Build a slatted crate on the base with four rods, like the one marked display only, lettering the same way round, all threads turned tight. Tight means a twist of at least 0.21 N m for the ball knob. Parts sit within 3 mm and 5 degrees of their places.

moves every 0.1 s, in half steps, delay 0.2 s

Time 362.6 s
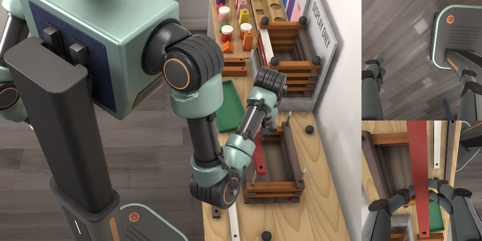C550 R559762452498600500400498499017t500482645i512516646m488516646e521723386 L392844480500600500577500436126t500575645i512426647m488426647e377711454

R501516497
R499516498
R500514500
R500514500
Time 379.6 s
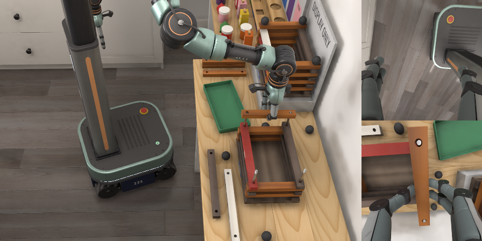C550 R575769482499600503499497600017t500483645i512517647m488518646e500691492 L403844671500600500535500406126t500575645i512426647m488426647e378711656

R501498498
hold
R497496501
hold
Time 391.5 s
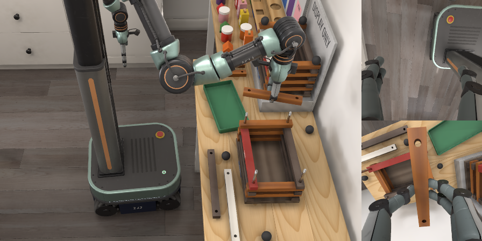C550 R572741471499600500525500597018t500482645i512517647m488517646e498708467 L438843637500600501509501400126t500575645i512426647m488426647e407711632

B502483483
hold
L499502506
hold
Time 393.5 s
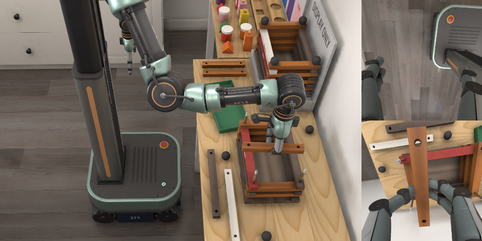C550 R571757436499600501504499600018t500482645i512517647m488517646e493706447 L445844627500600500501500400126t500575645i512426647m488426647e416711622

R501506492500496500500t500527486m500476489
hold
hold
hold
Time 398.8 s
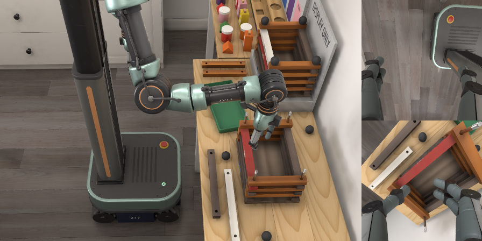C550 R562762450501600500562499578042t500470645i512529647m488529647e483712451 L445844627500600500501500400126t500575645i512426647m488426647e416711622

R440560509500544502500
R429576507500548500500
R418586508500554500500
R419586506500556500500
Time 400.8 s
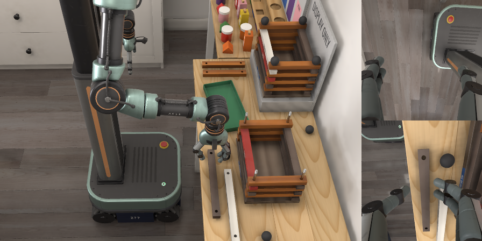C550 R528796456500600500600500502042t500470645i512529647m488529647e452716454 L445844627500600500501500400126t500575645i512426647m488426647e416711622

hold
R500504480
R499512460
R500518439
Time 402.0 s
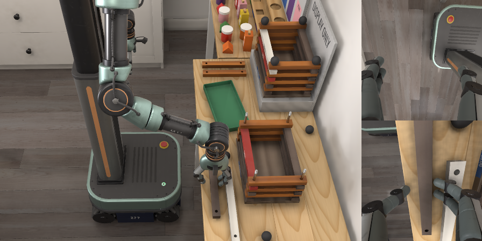C550 R528808440500600500600500502042t500470645i512529647m488529647e457715451 L445844627500600500501500400126t500575645i512426647m488426647e416711622

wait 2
Rt500505500i500494499m500495500
hold
Ri500494500m500495500
Rt500504500i500495500m500495500
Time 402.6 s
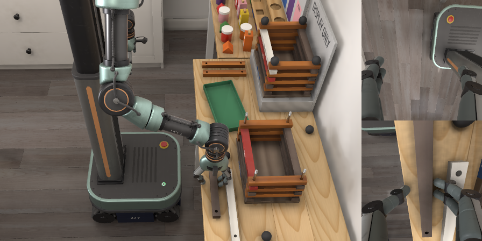C550 R528808440500600500600500503040t500471645i512528647m488528647e458715451 L445844627500600500501500400126t500575645i512426647m488426647e416711622

Rt500504500i500495500m500495500
Rt500504500i500495500m500495500
Rt500504500i500495500m500495500
Rt500504500i500495500m500495500
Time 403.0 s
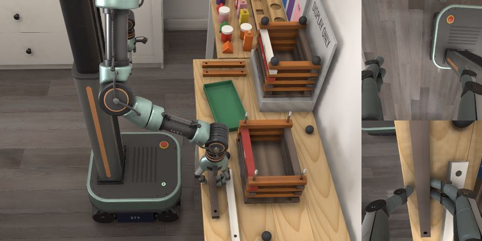C550 R528808440500600500600500503027t500477645i512521647m488522647e458715451 L445844627500600500501500400126t500575645i512426647m488426647e416711622

Rt500499500i500499500m500498500
Rt500510496i500492497m500492497
Rt500522490i500483493m500484493
Rt500530485i500477490m500478490
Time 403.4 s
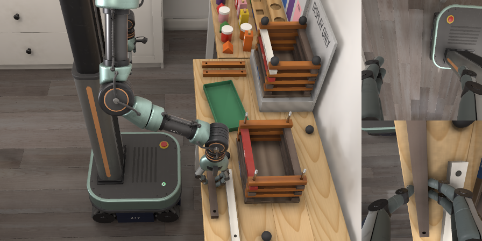C550 R528808441500600500600500503022t500479646i512518647m488518647e458715451 L445844627500600500501500400126t500575645i512426647m488426647e416711622

R500486500
R500464500i500477490m500478490
R502440502
R507422507
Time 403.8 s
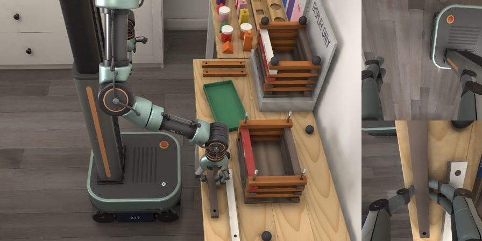C550 R528806440500600500600500503018t500482644i512517646m488517646e457714450 L445844627500600500501500400126t500575645i512426647m488426647e416711622

R519416510
R538414519
R555410527
R566406534
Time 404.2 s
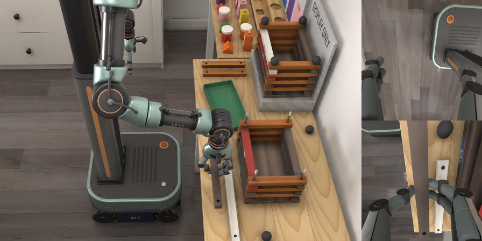C550 R531791442500600500600500503018t500482644i512517646m488517646e455710444 L445844627500600500501500400126t500575645i512426647m488426647e416711622

R572400537
R572400537
R568404535
R561414532
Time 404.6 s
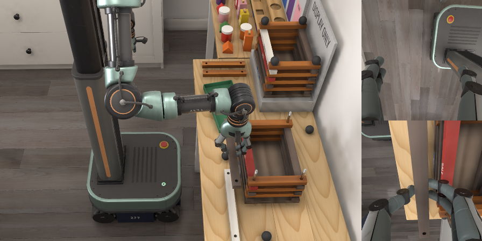C550 R545772448500600500600500502018t500482644i512517646m488517646e464710443 L445844627500600500501500400126t500575645i512426647m488426647e416711622

R555434529
R555456529
R561484532
R578502540
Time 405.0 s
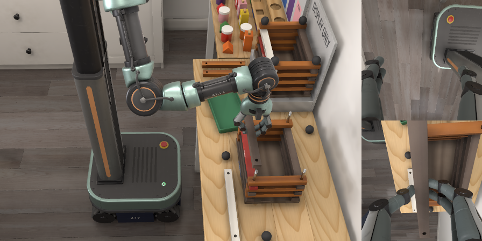C550 R557756455500600500600500502018t500482644i512517646m488517646e478712448 L445844627500600500501500400126t500575645i512426647m488426647e416711622

R589516545
R598520551
R587518545
R564512534
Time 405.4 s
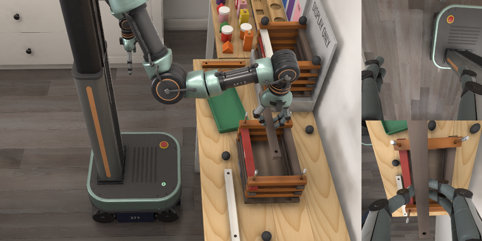C550 R576758464499600500600501502018t500482644i512517646m488517646e499715468 L445844627500600500501500400126t500575645i512426647m488426647e416711622

R538506519
R517502508
R506500503
hold
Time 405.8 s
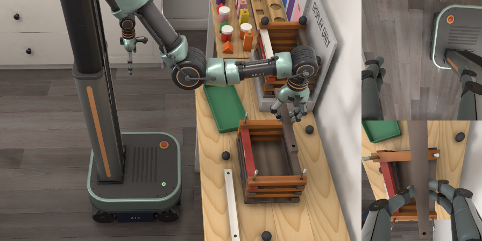C550 R587760469500600500600500503018t500482644i512517646m488517646e508712475 L446844627500600500501500400126t500575645i512426647m488426647e416711622

R500498500
hold
hold
R506498481
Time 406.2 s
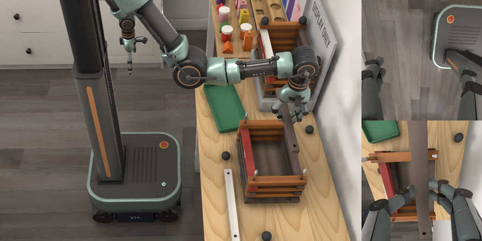C550 R587760469500600500600500503018t500482644i512517646m488517646e508712475 L445844627500600500501500400126t500575645i512426647m488426647e416711622

R517502458500502498500
R528504439500502496500
R530506435
R525508447
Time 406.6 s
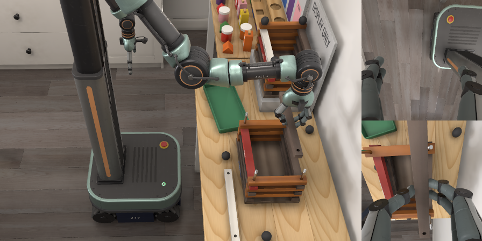C550 R590761464501600500600499502018t500482644i512517646m488517646e510710473 L445844628500600500501500400126t500575645i512426647m488426647e416711622

R514510469500500498500
R503514488
R498512498
R498514502
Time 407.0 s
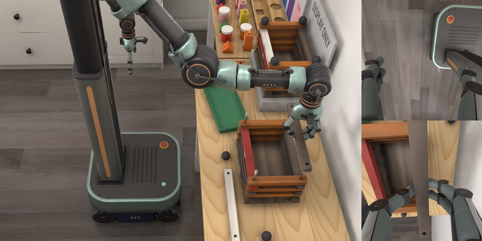C550 R594763455502600500600498502018t500482644i512517646m488517646e515704469 L446844627500600500501500400126t500575645i512426647m488426647e416711622

R498512502
R498508500
hold
hold
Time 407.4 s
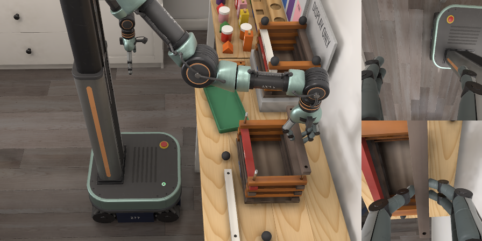C550 R594766454502600500600498502018t500482644i512517646m488517646e515704469 L445844627500600500501500400126t500575645i512426647m488426647e416711622

hold
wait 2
R496496501
hold
hold
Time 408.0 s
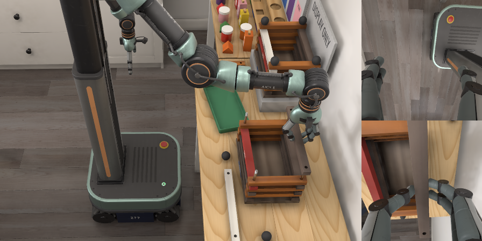C550 R594767454502600500600498502018t500482644i512517646m488517646e515704469 L445844627500600500501500400126t500575645i512426647m488426647e416711622

hold
R498504500
R498510500
R498512502
R498510502
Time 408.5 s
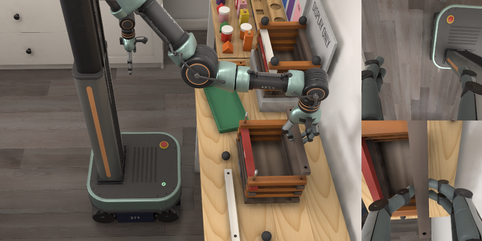C550 R594768454502600500600498502018t500482644i512517646m488517646e515705469 L445844627500600500501500400126t500575645i512426647m488426647e416711622

R498506502
hold
hold
hold
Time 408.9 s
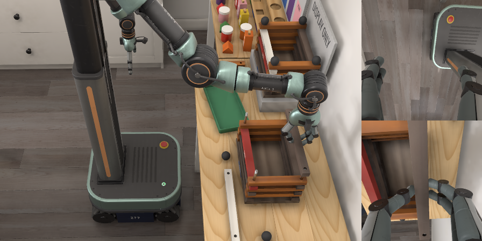C550 R594770455502600500600498502018t500482644i512517646m488517646e515705469 L445844627500600500501500400126t500575645i512426647m488426647e416711622

R500498502
hold
R498498500
R494498497
R494496499
R498496502
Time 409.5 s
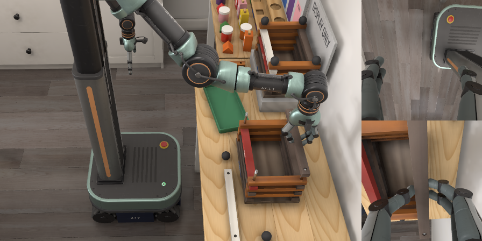C550 R594770455502600500600498502018t500482644i512517646m488517646e515705470 L445844627500600500501500400126t500575645i512426647m488426647e416711622

hold
hold
hold
R498510500
R498522500
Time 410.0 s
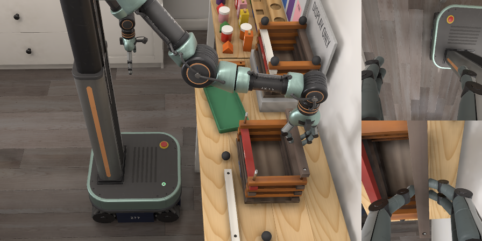C550 R594770455502600500600498502018t500482644i512517646m488517646e515705469 L445844627500600500501500400126t500575645i512426647m488426647e416711622

R498530502
R498528502
R498522500
R498516500
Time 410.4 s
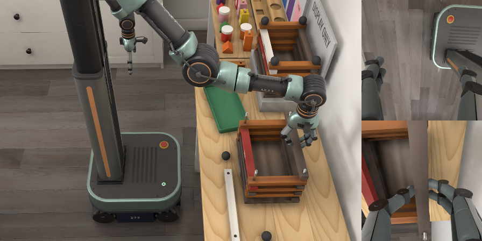C550 R594774455502600500600498502018t500482644i512517646m488517646e516704470 L445844627500600500501500400126t500575645i512426647m488426647e416711622

R496508500
hold
hold
R498498500t500521491i500482492m500483493
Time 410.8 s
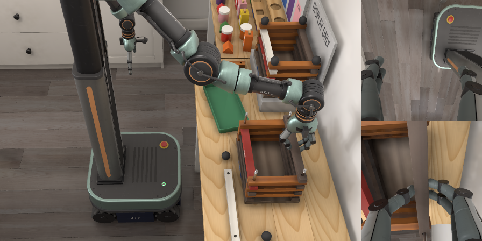C550 R594778454502600500600498502018t500482644i512517646m488517646e516704471 L445844627500600500501500400126t500575645i512426647m488426647e416711622

R498498500500500502500t500507497i500494498m500494498
Rt500499500i500501500m500501500
R498498502500500498500t500498500i500502500m500502500
Rt500497500i500503500m500503500
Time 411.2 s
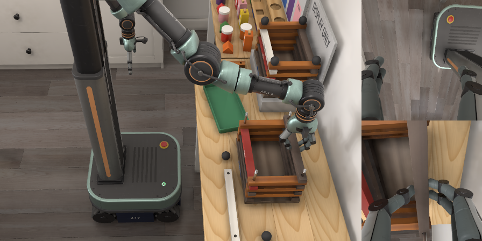C550 R594778454501600500600499502019t500481645i512518646m488518646e517704471 L445844627500600500501500400126t500575645i512426647m488426647e416711622

R496494500t500497500i500504500m500504500
R495482493500508500500t500494500i500507500m500506500
R494466485500518500500
R486456470500540500500
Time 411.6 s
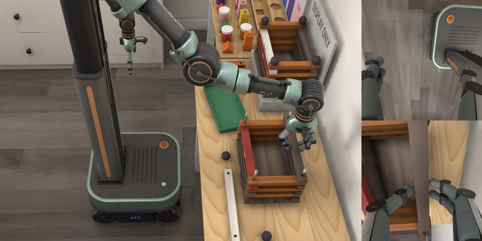C550 R594777454502600500600498501027t500477645i512521647m488522646e516704471 L445844627500600500501500400126t500575645i512426647m488426647e416711622

R478452453500560500500t500499501i500501500
R471446438500578502500t500499501m500501500
R468442430500586502500
R469438426500594500500
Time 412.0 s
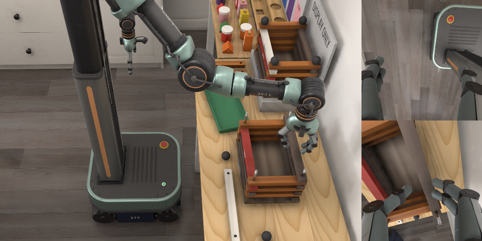C550 R591769447502600499595498469036t500473645i512526647m488525646e512705466 L445844627500600500501500400126t500575645i512426647m488426647e416711622

R467440427500594500500
R468438430502592500500
R468442432502590500500
R469450438500584500500
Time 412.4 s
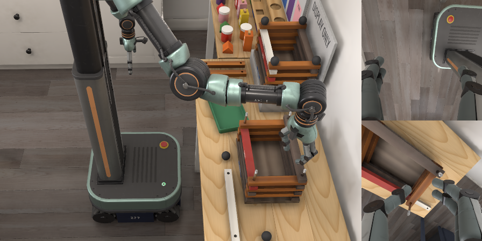C550 R584755430501600498550498413036t500473646i512526647m488526646e507701452 L445844627500600500501500400126t500575645i512426647m488426647e416711622

R468466446500578502500
R463500459500570500500
R453538470500566500500
R444568477500570500500
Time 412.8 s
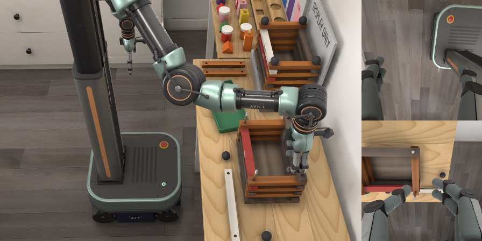C550 R579748419500600499501499400036t500473646i512526647m488526646e504697445 L445844627500600500501500400126t500575645i512426647m488426647e416711622

R433586475500582500500
R429594473500588500500
R425600472500592500500
R427596471500592498500
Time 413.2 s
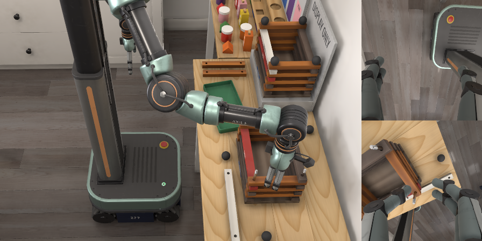C550 R567763414499600499450499413036t500473646i512526647m488526646e494700440 L445844627500600500501500400126t500575645i512426647m488426647e416711622

R427594473500590498500
R431590475500584498500
R442576479500572500500
R458554485500554500500
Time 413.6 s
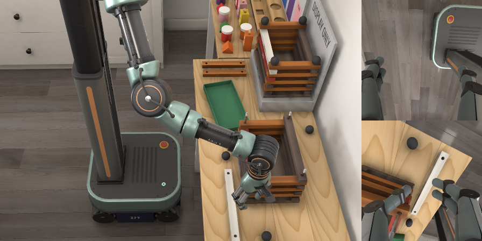C550 R552784407499600500408499461036t500473646i512526647m488526646e483702438 L445844627500600500501500400126t500575645i512426647m488426647e416711622

R473536491498536500500
R484520496498520500500
R490510499500510500500
R496502500500504500500
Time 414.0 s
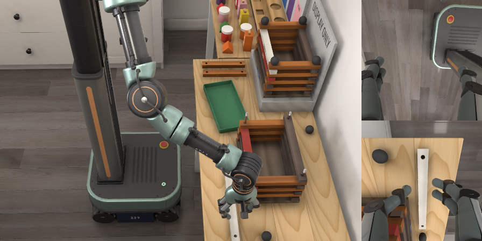C550 R544795404500600500400500495036t500473646i512526647m488526646e480704439 L445844627500600500501500400126t500575645i512426647m488426647e416711622

hold
R500496502
hold
hold
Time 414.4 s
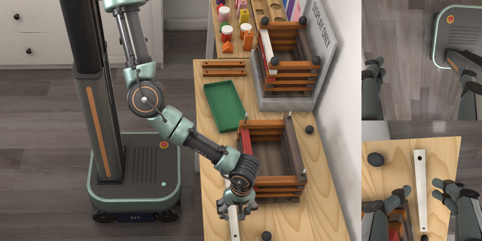C550 R543795404500600500400500498036t500473646i512526647m488526646e480705439 L445844627500600500501500400126t500575645i512426647m488426647e416711622

hold
hold
R500498502
R502498502
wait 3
R498506518
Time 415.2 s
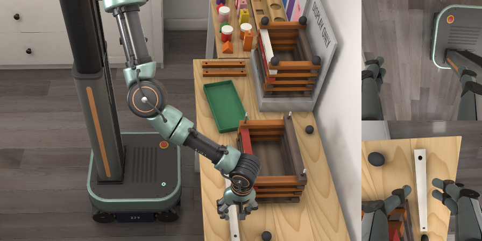C550 R543795404500600500400500497036t500473646i512526647m488526646e480705440 L445844627500600500501500400126t500575645i512426647m488426647e416711622

R500514536
R498520550500502500500
R499522554
R498532546
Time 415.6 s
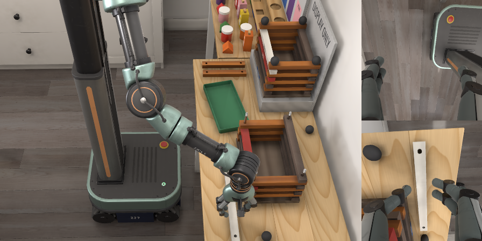C550 R543797408500600500400500497036t500473646i512526647m488526646e479706441 L445844627500600500501500400126t500575645i512426647m488426647e416711622

R500538532
R500540516
R501534506
R500520502
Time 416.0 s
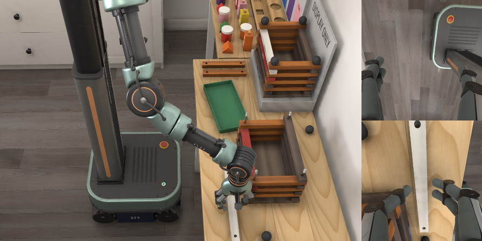C550 R543804416500600500400500498036t500473646i512526647m488526646e479710446 L445844627500600500501500400126t500575645i512426647m488426647e416711622

hold
hold
hold
Rt500506500i500495500m500495500
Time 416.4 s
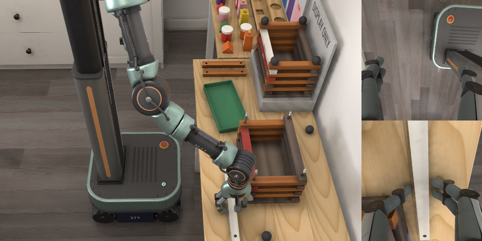C550 R543808417499600500400499498036t500473646i512526647m488526646e482711448 L445844627500600500501500400126t500575645i512426647m488426647e416711622

hold
Rt500506500i500495500
Rt500506500i500495500m500496500
Rt500505500i500495500m500496500
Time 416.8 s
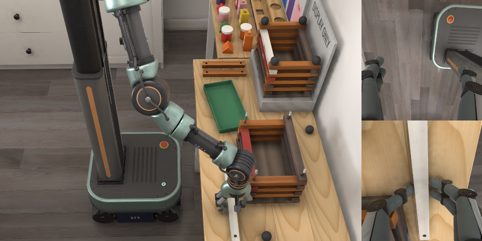C550 R543808417500600500400500498027t500478646i512522647m488522646e482711448 L445844627500600500501500400126t500575645i512426647m488426647e416711622

Rt500506500i500495500m500496500
Rt500502499i500499500m500500501
Rt500512495i500491497m500492497
Rt500523489i500482493m500483493
Rt500530484i500476489m500476490
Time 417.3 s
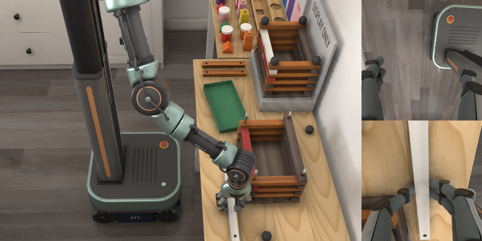C550 R543808417500600500400500498021t500481646i512519647m488520647e482711448 L445844627500600500501500400126t500575645i512426647m488426647e416711622

R500486500i500476489m500477490
R500464500
R500434500m500477490
R500404500
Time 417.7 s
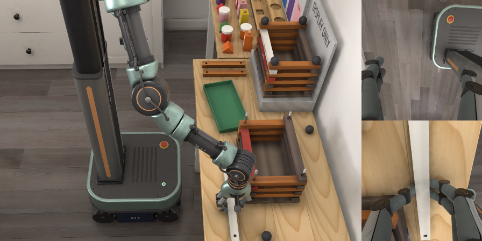C550 R543808417500600500400500498018t500484645i512518646m488518646e481711448 L445844627500600500501500400126t500575645i512426647m488426647e416711622

R504386502500496498500
R512378503500490500500
R528376503500482500500
R542380501502474500500
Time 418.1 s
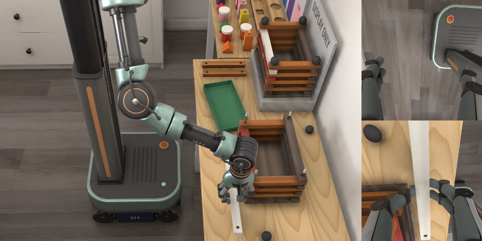C550 R544790416500600499400500497018t500484645i512518646m488519646e472706439 L445844627500600500501500400126t500575645i512426647m488426647e416711622

R552380502502468500500
R554382503500466502500
R554388503500466500500
R550394502500468500500
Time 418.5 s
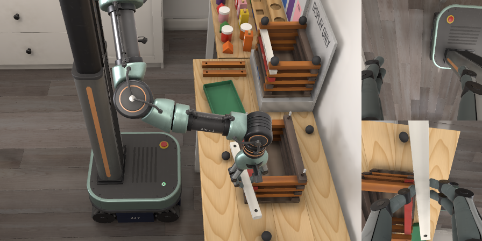C550 R551765417500600500402500481018t500484645i512518646m488518646e474697431 L445844627500600500501500400126t500575645i512426647m488426647e416711622

R541414511500460500500
R535434527500440500500
R525464543500422500500
R509496556500416500500
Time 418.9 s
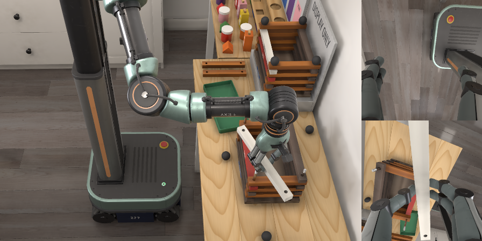C550 R562745417500600500410500457018t500484645i512518646m488518646e483693430 L445844627500600500501500400126t500575645i512426647m488426647e416711622

R500518563500410500500
R498524564500408500500
R498524564500406500500
R498524562500410500500
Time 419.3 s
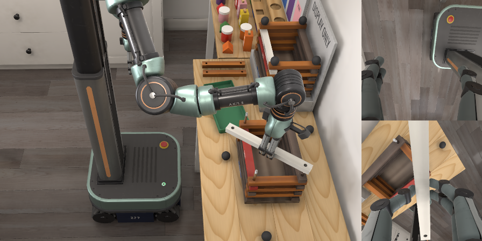C550 R565742427500600500449500414018t500484645i512518646m488518646e487697435 L445844627500600500501500400126t500575645i512426647m488426647e416711622

R498526562500408500500
R498526562500408500500
R498524564500408500500
R498524564500406500500
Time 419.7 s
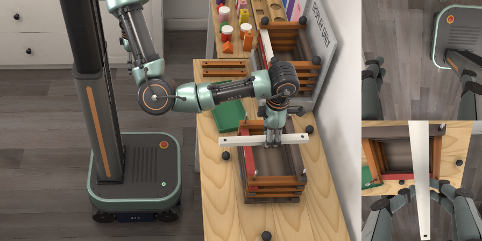C550 R565748440500600500512500401018t500484645i512518646m488518646e487705442 L445844627500600500501500400126t500575645i512426647m488426647e416711622

R498524564500406500500
R498524562500410500500
R498524562500410500500
R498526562500410500500
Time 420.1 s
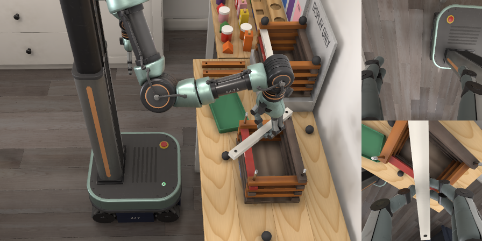C550 R565753453500600500571499429018t500484645i512518646m488518646e487712452 L445844627500600500501500400126t500575645i512426647m488426647e416711622

R498522552500422502500
R499514538500442500500
R499508524500462500500
R498504514500478500500
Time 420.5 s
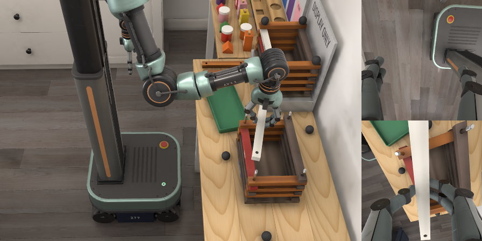C550 R565759465500600500598500482018t500484645i512518646m488518646e488718464 L445844627500600500501500400126t500575645i512426647m488426647e416711622

R497500506500490500500
R498498502
hold
R500498500500500500500
